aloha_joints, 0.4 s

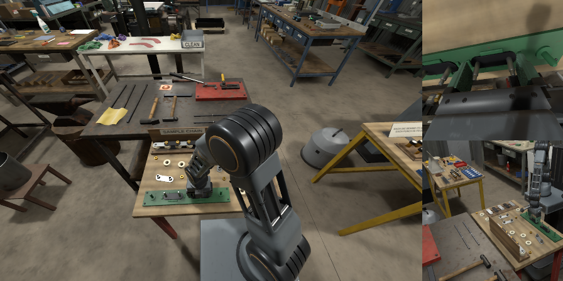R joints -39 25 134 1 22 38, 308 200 42, -1 0 -100, 0 -100 0, 84. Torso joints 518. Base. Camera 19 163 724, 66 -3 -75, -5 -100 0
[-0.677, 0.434, 2.338, 0.011, 0.376, 0.669, 0.89, 0.518, 0.000, 0.000, 0.000]

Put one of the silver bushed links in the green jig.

[-0.562, 0.314, 2.284, 0.003, 0.548, 0.267, 1.00, 0.518, 0.000, 0.000, 0.000]
